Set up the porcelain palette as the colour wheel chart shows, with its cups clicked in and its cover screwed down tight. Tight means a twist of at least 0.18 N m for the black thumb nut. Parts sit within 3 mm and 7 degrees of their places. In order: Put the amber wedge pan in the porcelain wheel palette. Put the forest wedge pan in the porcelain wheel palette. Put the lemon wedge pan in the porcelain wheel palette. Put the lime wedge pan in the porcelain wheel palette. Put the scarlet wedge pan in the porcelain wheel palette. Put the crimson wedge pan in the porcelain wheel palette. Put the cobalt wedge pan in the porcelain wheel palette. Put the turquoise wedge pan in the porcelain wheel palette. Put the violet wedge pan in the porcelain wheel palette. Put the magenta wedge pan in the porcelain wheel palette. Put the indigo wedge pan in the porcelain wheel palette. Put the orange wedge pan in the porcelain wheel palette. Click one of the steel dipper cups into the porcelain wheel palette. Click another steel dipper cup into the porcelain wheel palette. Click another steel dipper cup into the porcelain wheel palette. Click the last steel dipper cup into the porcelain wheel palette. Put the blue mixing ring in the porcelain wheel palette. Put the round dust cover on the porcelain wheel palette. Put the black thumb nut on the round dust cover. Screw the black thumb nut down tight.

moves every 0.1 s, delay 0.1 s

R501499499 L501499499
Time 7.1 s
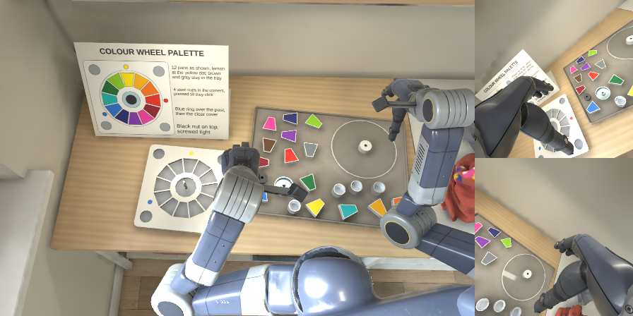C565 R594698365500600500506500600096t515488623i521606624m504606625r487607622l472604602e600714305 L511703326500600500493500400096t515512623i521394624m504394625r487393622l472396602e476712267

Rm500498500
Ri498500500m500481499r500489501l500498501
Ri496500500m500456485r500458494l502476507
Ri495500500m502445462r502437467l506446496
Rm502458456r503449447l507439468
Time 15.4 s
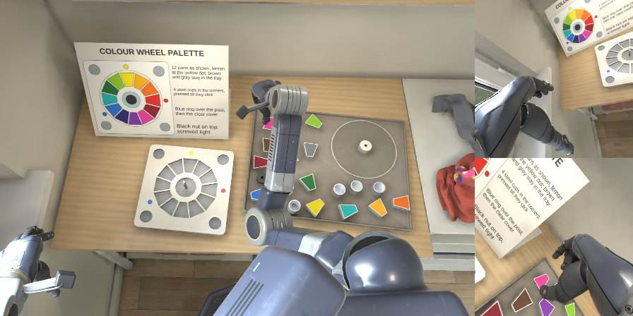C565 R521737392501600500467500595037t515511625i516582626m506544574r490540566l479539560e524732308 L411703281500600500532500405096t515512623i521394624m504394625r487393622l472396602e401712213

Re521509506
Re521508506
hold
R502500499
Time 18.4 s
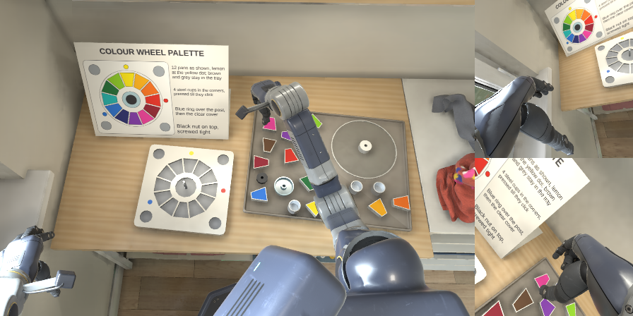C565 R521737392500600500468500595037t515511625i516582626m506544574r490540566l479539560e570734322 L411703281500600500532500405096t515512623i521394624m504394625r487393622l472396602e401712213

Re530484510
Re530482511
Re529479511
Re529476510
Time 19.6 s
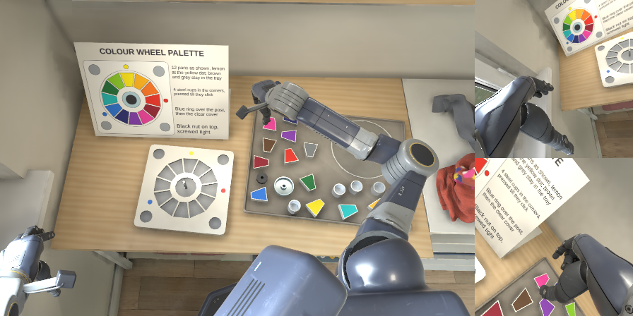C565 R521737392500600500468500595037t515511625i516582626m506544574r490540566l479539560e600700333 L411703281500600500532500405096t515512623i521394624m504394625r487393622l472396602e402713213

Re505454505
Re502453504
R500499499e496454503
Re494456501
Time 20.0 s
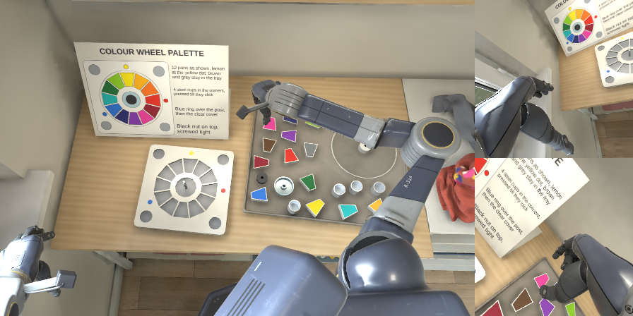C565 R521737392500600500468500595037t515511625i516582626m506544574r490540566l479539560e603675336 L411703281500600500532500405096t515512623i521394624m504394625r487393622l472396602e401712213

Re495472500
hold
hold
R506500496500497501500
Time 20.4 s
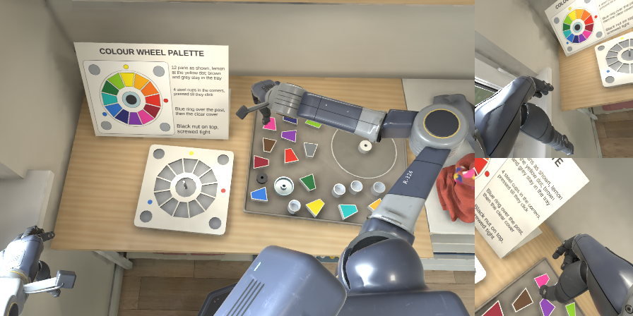C565 R521737392500600500468500595037t515511625i516582626m506544574r490540566l479539560e601668336 L411703281500600500532500405096t515512623i521394624m504394625r487393622l472396602e401712213

R513500492500493501500t500505500i500496500
R522499485499487502500t500506500i500494500
R530499479498482503500t501521497i501480497m500500498r500500498l500500498e537504472
R538500473497478504500t500504499i500495499m500499500r500500499l501500500e542508463
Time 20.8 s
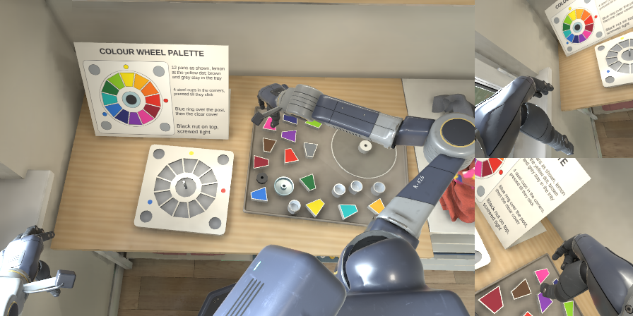C565 R528737387498600498454501589029t515516625i516577626m506544574r490540566l479539560e608669331 L411703281500600500532500405096t515512623i521394624m504394625r487393622l472396602e401712213

R543500470497475504500t499497500i499503500m500500501r500500501
R545500469497474504500t499491501m500500501r500500501l500500501e538532454
R545499469496473504500e530539456
R546499468495471504500e520534463
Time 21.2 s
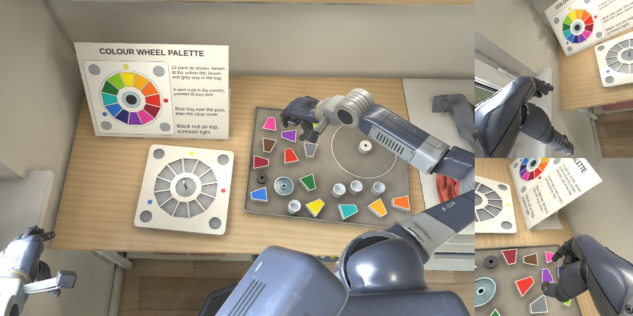C565 R549737372494599492422500563028t515517624i515576625m506544574r490540566l479539560e629681308 L411702281500600500533500405096t515512623i521394624m504394625r487393622l472396602e402712213

R548500466494469504500i500501500e514525468
R549500464493468503500
R550499463493468502500
R551504463493468501500e504503488
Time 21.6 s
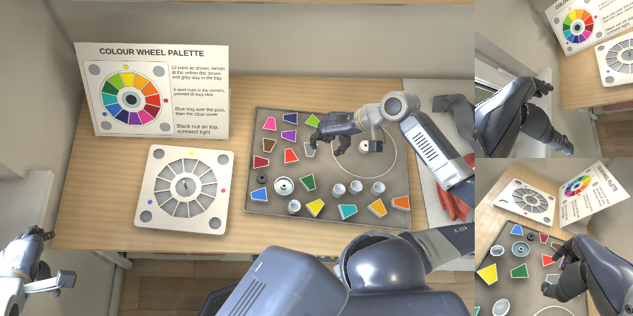C565 R570737357495598482402500522029t515516624i515577625m506544574r490540566l478539560e634689296 L411702281500600500532500405096t515512623i521394624m504394625r487393622l472396602e401712213

R551510463493468500500e502498495
R550519463493469499500e501501497
R549530464493469498500e500506497
R545536467493471497500e499503501
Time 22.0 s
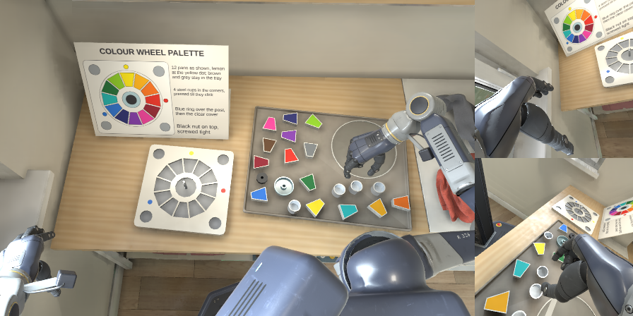C565 R591745342506596474403499476029t515516624i515577625m506544574r490540566l478539560e635690293 L411702281500600500532500405096t515512623i521394624m504394625r487393622l472396602e401712213

R538538471494475497500e499494506
R529536477496481497500e499493507
R521531484497487498500e498500507
R512522491498493499500
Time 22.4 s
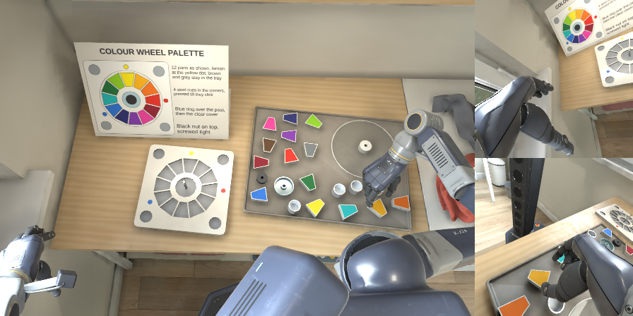C565 R605761332516594471414499449029t515516624i515577625m506544574r490540566l478539560e634689294 L411702281500600500532500405096t515512623i521394624m504394625r487393622l472396602e401713213

R505514496499497499500
R501507498
R500503499
hold
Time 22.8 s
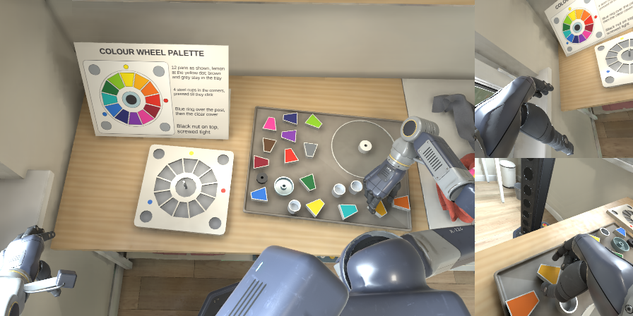C565 R606765331518594471415500447029t515516624i515577625m506544574r490540566l478539560e634691295 L411702282500600500532500405096t515512623i521394624m504394625r487393622l472396602e401712213

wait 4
R499499499
hold
hold
hold
R500502499
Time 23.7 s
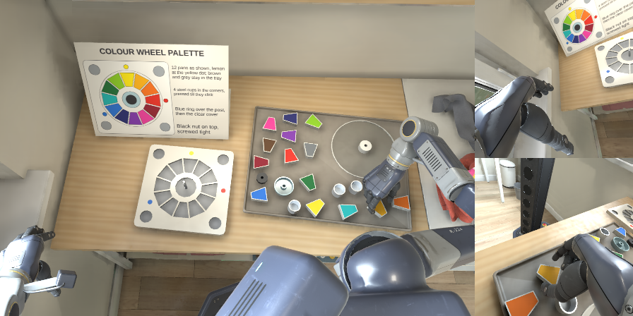C565 R606765331518594471415500447029t515516624i515577625m506544574r490540566l478539560e634691295 L411702281500600500532500405096t515512623i521394624m504394625r487393622l472396602e401712213

R500504499
R499507499
R500508499t500504500i500496500
R500507499t500507500i500492500
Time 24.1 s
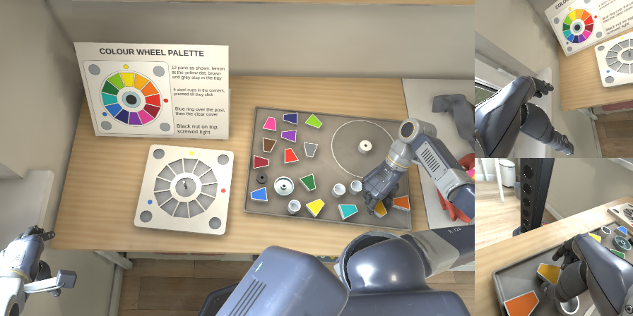C565 R606768331518594470415500447028t515517624i515577625m506544574r490540566l478539560e633693295 L411702281500600500532500405096t515512623i521394624m504394625r487393622l472396602e401712213

R500505499t501505500i501496500r500500499
Rt500502500i500498500r500501500
Rt500503500i500496500
Rt500503500
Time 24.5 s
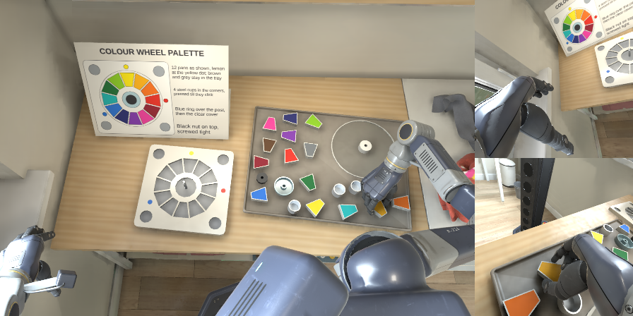C565 R606769331518594471415500447020t515522624i515571625m506543574r490541566l478539560e633694295 L411702281500600500532500405096t515512623i521394624m504394625r487393622l472396602e401712213

Rt500504500i500496500
Rt500501500i500499500r500499500
Rt500504499i500495499m500500499r500500499l500500499
Rt500505499m500500497r500500497l501500497
Ri500494499
Rt501506499i501493499m500500497r500500497
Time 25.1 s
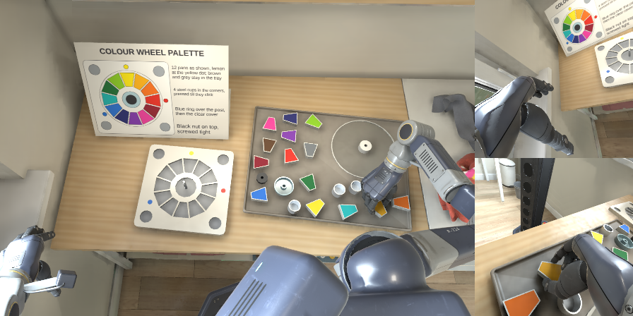C565 R606769331518594471415500447017t515524624i515569625m506543572r490541564l479539558e633694295 L411702281500600500532500405096t515512623i521394624m504394625r487393622l472396602e401712213

Rm500500497r500500497l500500498
Rt501507499m500500497l500500498
R500498499t500508499m500500497r500500497l500500498
R500491499i500493498m500500497r500500497l500501498
R500482500i501492498m500500497
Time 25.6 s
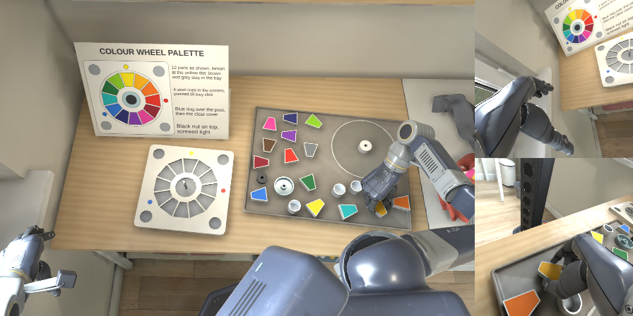C565 R606768331518594470415500447016t515525624i515568626m506544568r490540560l479539555e633693295 L411702281500600500532500405096t515512623i521394624m504394625r487393622l472396602e401712213

R500475500t501508498r500501498l500501498e504483496
R500474499t501509498m500501498
R494482500500502500500i501492498m500501498r499501498l500501498
R486493502500504500500
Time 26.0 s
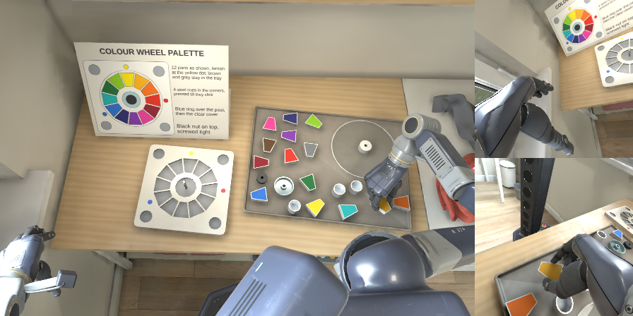C565 R606759331518594471415500447016t515525624i515568625m506544565r490541558l478541553e635688294 L411702281500600500532500405096t515512623i521394624m504394625r487393622l472396602e401712213

R475499506500507500500i501491498r499501499l500501499
R465500508500509500500t501509498
R453499511500512500500t501510498m500501499r500502499e495506511
R444499513500515500500i501490498e493507515
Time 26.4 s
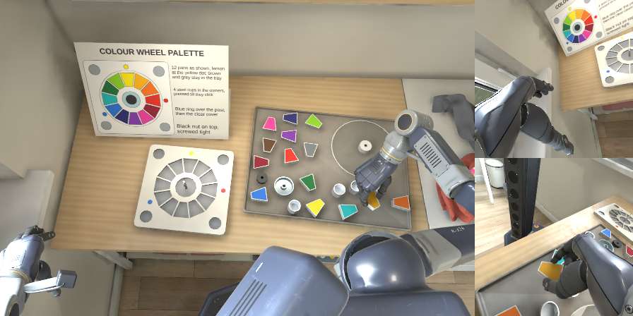C565 R593758334515594469410500457017t515525624i515568625m506545563r490542557l478542551e633691298 L411702282500600500532500405096t515512623i521394624m504394625r487393622l472396602e401712213

R440500514500516500500t501511498e491510517
R439500514501517501500t501512497i501488497e490509518
R438499514501517501500t501513497i502487497
R439499514501517500500
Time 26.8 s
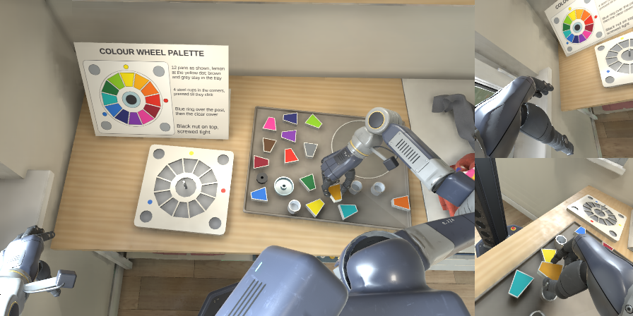C565 R566758340507594466402500480017t515525624i515568625m506546563r490543556l478542551e629694306 L411702282500600500532500405096t515512623i521394624m504394625r487393622l472396602e401712213

R439500514501517500500e484508523
R438499514501517501500e482505525
R439500514501517501500e480504526
R439500514501517501500e477504527
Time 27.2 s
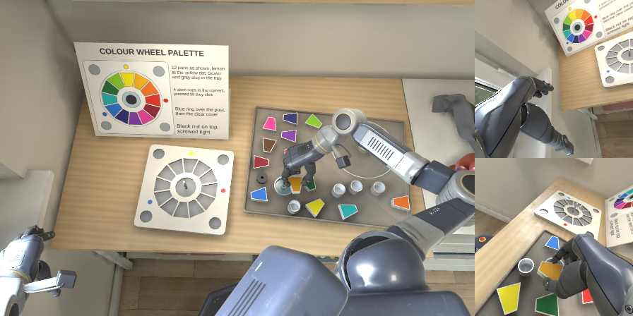C565 R539758347499594465400501505016t515525624i516568625m506546563r490543556l478542551e621697317 L411702281500600500532500405096t515512623i521394624m504394625r487393622l472396602e401713213

R439500514501517501500e473501529
R438499514501517501500e469496531
R439500514501517500500e465492532
R439501514501517500500e461491531
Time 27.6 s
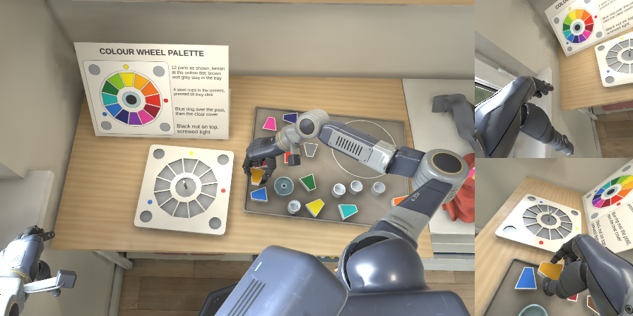C565 R515758352491594466404500526016t515525624i516568625m506546563r490543556l478542551e611696327 L411702281500600500532500405096t515512623i521394624m504394625r487393622l472396602e401712213

R441505514501516501500e457491529
R444510513501515501500
R453513512502513500500
R464514509502511500500
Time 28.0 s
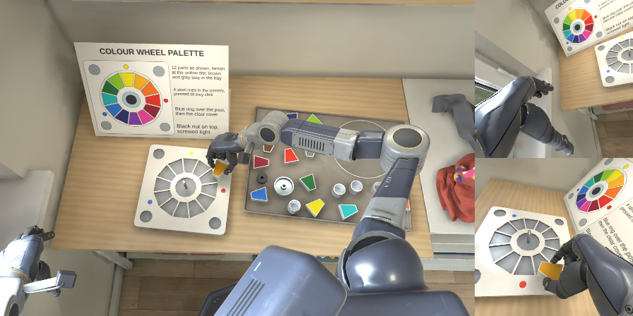C565 R489760358484594469412501548016t515525624i516568625m506546563r490543556l478542551e593693339 L411703281500600500532500405096t515512623i521394624m504394625r487393622l472396602e401712213

R477510506501507501500
R487506504501504501500
R495503502
R500501501501501500500
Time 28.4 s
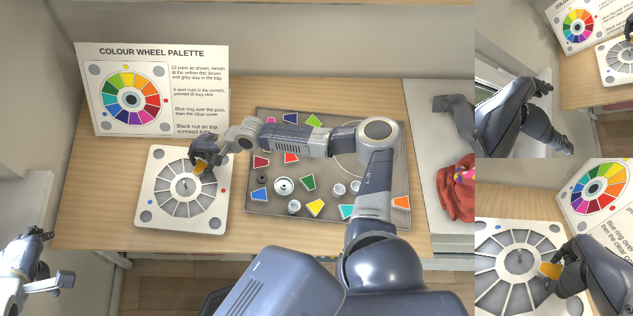C565 R477765361480594471418500557016t515525624i516568625m506546563r490543556l478542551e582693343 L411703281500600500532500405096t515512623i521394624m504394625r487393622l472396602e401712213

hold
R501499499
hold
hold
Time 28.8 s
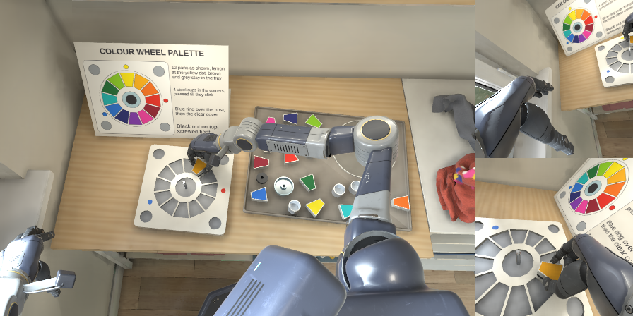C565 R477765361480594472419500558016t515525624i516568625m506546563r490543556l478542551e581693343 L411703281500600500532500405096t515512623i521394624m504394625r487393622l472396602e401713213

hold
R502500500
R503500500500501500500
R503501500
R502502499500501500500e498497501
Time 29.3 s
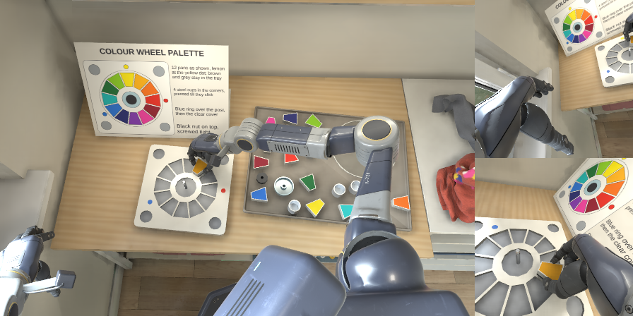C565 R477765362480594472419500559016t515525624i516568625m506546563r490543556l478542551e581692343 L411703281500600500532500405096t515512623i521394624m504394625r487393622l472396602e401713213

R501504499
R501504499
R501504499
R501502500
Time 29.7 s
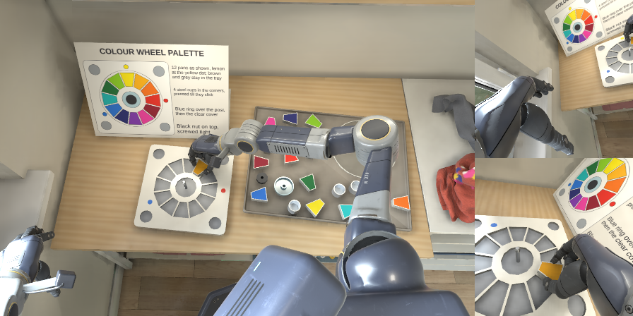C565 R478767361479594472420500559016t515525624i516568626m506546563r490543556l478542551e581693343 L411703281500600500532500405096t515512623i521394624m504394625r487393622l472396602e401713213

hold
hold
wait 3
R502499499
hold
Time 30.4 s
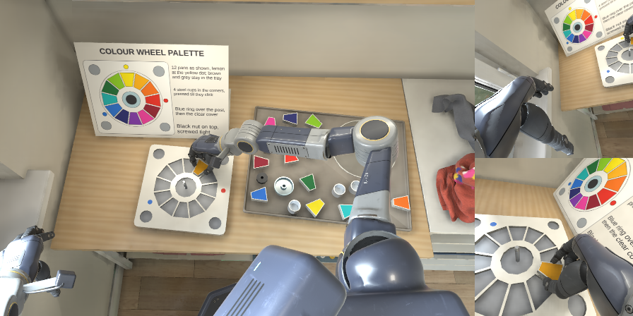C565 R478768362479594472419500559016t515525624i516568626m506546563r490543556l478542551e581693343 L411703281500600500532500405096t515512623i521394624m504394625r487393622l472396602e401713213

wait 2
R501500499t501506499i500493499
R501501499t499500500i500500501
Rt500498500i500502500
R501499499t500497500i500503500
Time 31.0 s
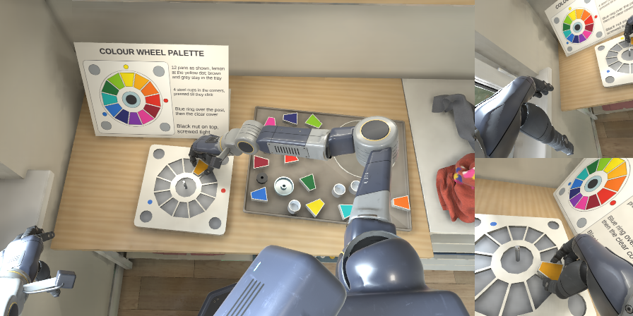C565 R478768361479594472419500559019t515524624i515570626m506546563r490543556l478542551e581693343 L411703281500600500532500405096t515512623i521394624m504394625r487393622l472396602e401713213

R501494499t500496500i500503499
R501488499t500495500i500506500m500499503r500499502l500499501
R502483499i500504500m500499506r500498505l500500503
R505481499501501500500r500499504l500499504
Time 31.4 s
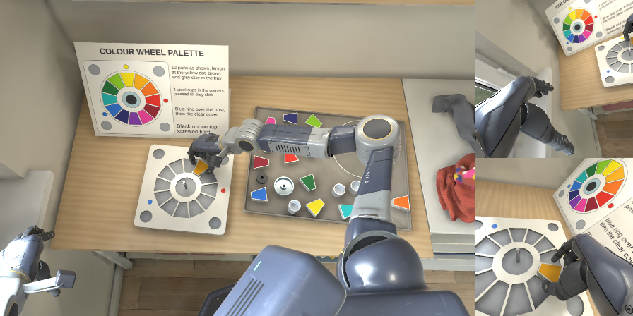C565 R478764361479594473420500559026t515519624i515575626m506545565r490542558l478541552e582691343 L411703281500600500532500405096t515512623i521394624m504394625r487393622l472396602e401713213

R514487498502503499500t500492500i500507500m500500506r500497504e509480500
R524494496502505498500m500500505r500498504l501498505e516481497
R536498493503507497500m500499505l501498503e525480493
R546499491504509496500l501499503
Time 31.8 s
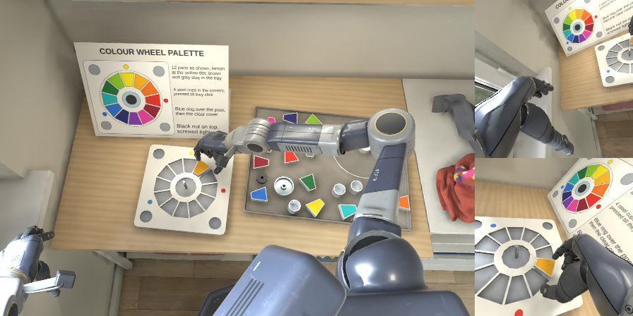C565 R485760361480595476423500564035t515513624i515581626m506544572r490540563l478540557e587684343 L411703281500600500533500405096t515512623i521394624m504394625r487393622l472396602e402712213

R555500490505510495500r500500502
R560500489505512495500l500500502 L501499499
R562500488505512494500
R562499489504512494500r500501501e544500464
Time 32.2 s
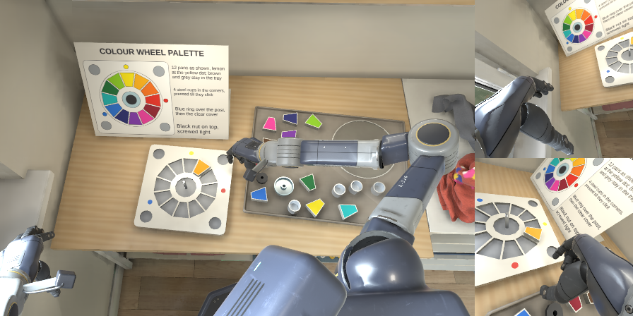C565 R513760356485598488436499577036t515511624i515582626m506543574r490540565l478539560e610681330 L411703281500600500532500405096t515512623i521394624m504394625r487393622l472396602e402713213

R562500489504512493500e540497461
R561501490504512493500e537496458
R559504490504512493500e531498457
R557507490503511493500
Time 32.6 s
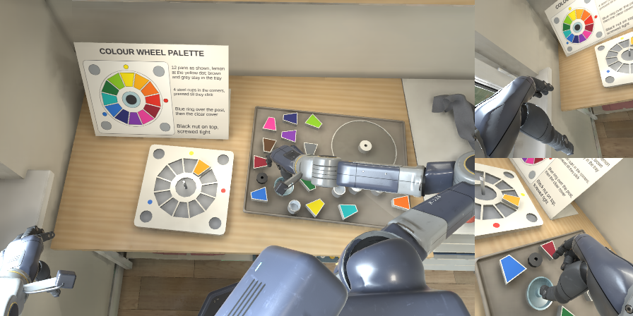C565 R536760353491600496449499586037t515511624i515582626m506543574r490540566l478539560e624681316 L411703281500600500532500405096t515512623i521394624m504394625r487393622l472396602e402713213

R547509491502509494500
R537509493501507495500
R525506496501505497500
R514503498501503498500
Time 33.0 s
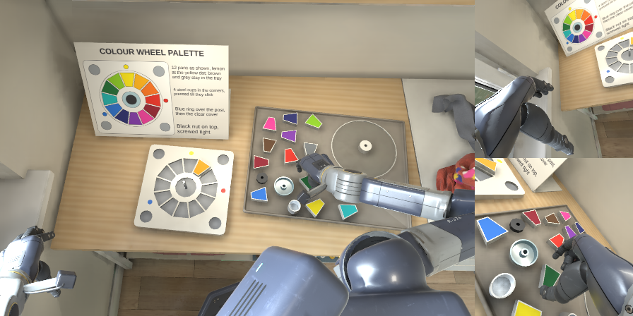C565 R556764350499600500462500592037t515511624i515582626m506543574r490540566l478539560e634681297 L411702281500600500532500405096t515512623i521394624m504394625r487393622l472396602e402713213

R506502498
hold
hold
hold
R500501500
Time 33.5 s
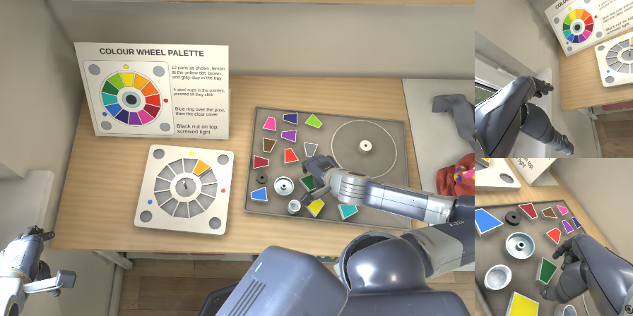C565 R558765349500600500462500593037t515511624i515582626m506543574r490540566l478539560e634682296 L411703281500600500532500405096t515512623i521394624m504394625r487393622l472396602e402713213

R500503500
R500507499
R500509499t500504500i499497500
R500508499t500511500i499490500
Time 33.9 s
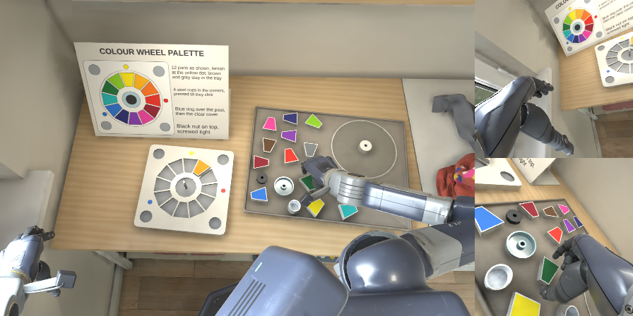C565 R558767349500600500462500593036t515511624i515582626m506543574r490540566l478539560e634683296 L411703281500600500532500405096t515512623i521394624m504394625r487393622l472396602e402713213

R501505499t500505500i500496500l501500499
Rt500501500i500497499l501500500
Rt501500500i501495499
R500500500t501507499i501489498m500500499r500500499l500500499
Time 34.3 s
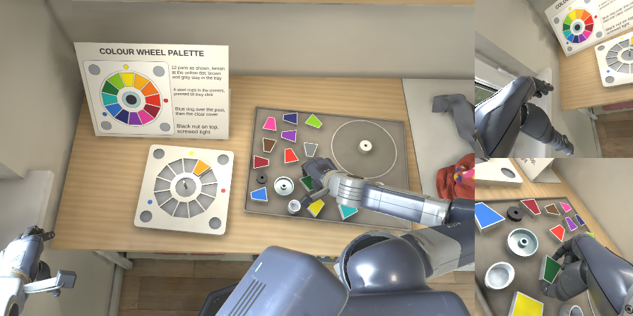C565 R558769349500600500462500593028t515517624i515576625m506543574r490540566l479539560e634686296 L411703281500600500532500405096t515512623i521394624m504394625r487393622l472396602e402713213

Rt501513498i502485498m500500497r500500497l500500497
Rt501515497i502485497l501500497
Rm500500497r500500497
Rm500500497r500500497l501501497
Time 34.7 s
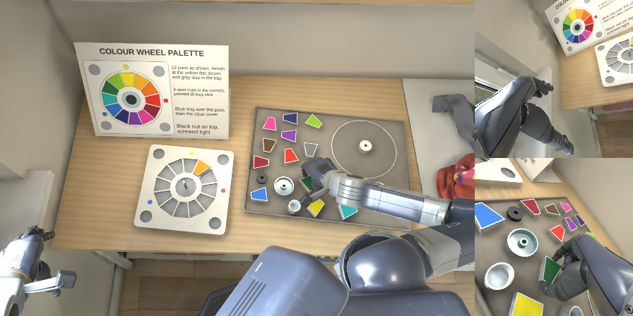C565 R558769350500600500462500593025t515518624i516573625m506543571r490540563l479539557e634686296 L411703281500600500532500405096t515512623i521394624m504394625r487393622l472396602e402713213

Rm500500497
Rm500500497r500500497
R500498499m500500497r500500497l500500498
R500491499
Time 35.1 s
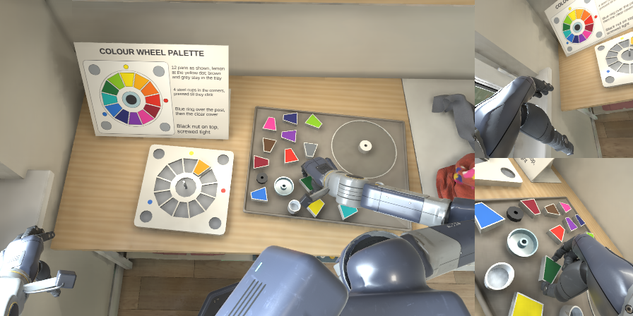C565 R558769350500600500462500593025t515518624i516573625m506543567r490540560l479540554e634686296 L411703281500600500532500405096t515512623i521394624m504394625r487393622l472396602e402713213

R500481499m500500497r500501497l500500498e500479504
R497469499
R493462500
R483467500500498500500m500501498r499501499l500501499
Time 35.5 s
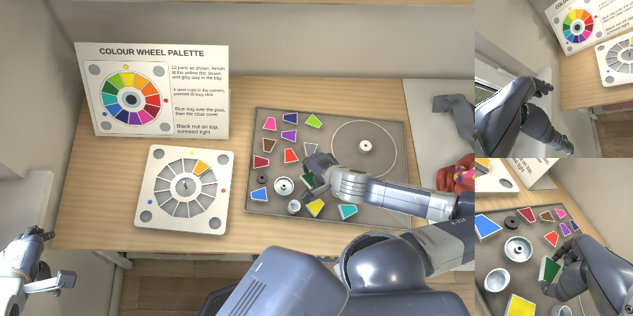C565 R557759350500600500462500593025t515518624i516573625m506544564r490541557l479540552e634678297 L411703281500600500532500405096t515512623i521394624m504394625r487393622l472396602e401713213

R472476501500495500500e486482527
R460487502500493500500e479496540
R451495504500493499500m500501500r500502499l500501499e472508550
R444499504500492500500e463515553
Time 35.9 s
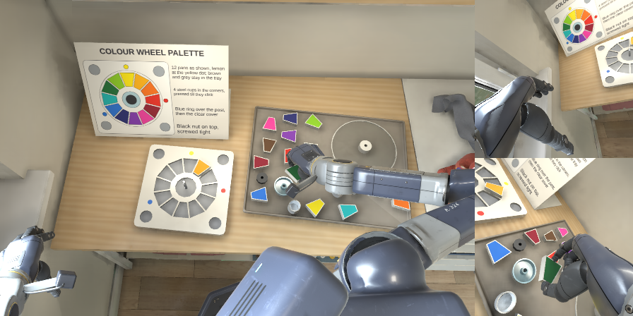C565 R540750351501600500454500589026t515518624i516573625m506545562r490542556l478541551e625672314 L411703281500600500533500405096t515512623i521394624m504394625r487393622l472396602e401713213

R440500504500491500500e458515551
R439500503500490500500e452512546
R439499503501490500500e447508541
R439498504501491500500e446506534
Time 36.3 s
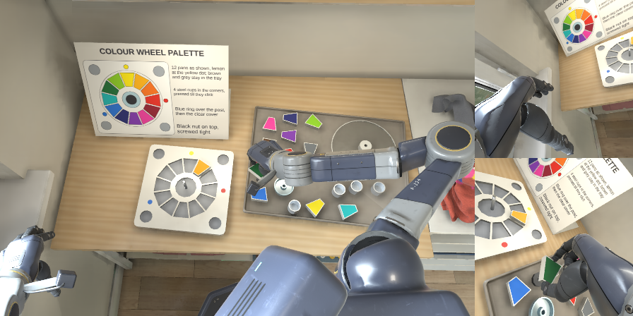C565 R513751353501600500442501581026t515518624i516573625m506545563r490543556l478542551e604677335 L411703281500600500532500405096t515512623i521394624m504394625r487393622l472396602e402713213

R439499503501491500500e446508528
R439500503500491501500e446507522
R439498504500490501500e446503517
R440499504501490500500e446503512
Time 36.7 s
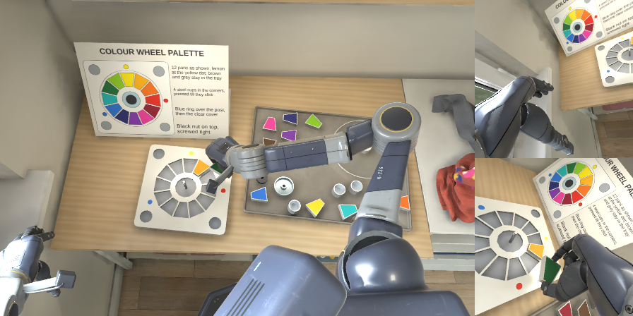C565 R490750355501600500433501574026t515518624i516573625m506545563r490543556l478542551e586679343 L411703281500600500532500405096t515512623i521394624m504394625r487393622l472396602e402713213

R440499504501491500500e447504508
R444500504501492501500e452505503
R451502504501492501500e456508499
R462512503501494501500e464513497
